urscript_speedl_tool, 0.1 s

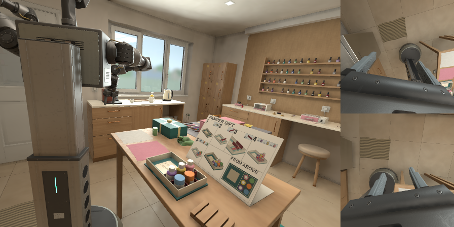R -499 242 1274, -25 95 18, 60 0 80, 62. L -992 -62 1155, 0 100 0, 99 0 13, 110. Base. Camera 466, 2 22 97, 100 -8 0

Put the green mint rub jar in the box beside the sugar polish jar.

speedl(in_tool([0.000, 0.000, 0.000, 0.00, 0.00, 0.00]), a=5) # right
rq_move(111) # right
speedl(in_tool([0.000, 0.000, 0.000, 0.00, 0.00, 0.00]), a=5) # left
rq_move(0) # left
set_base([0.000, 0.000, -0.67])
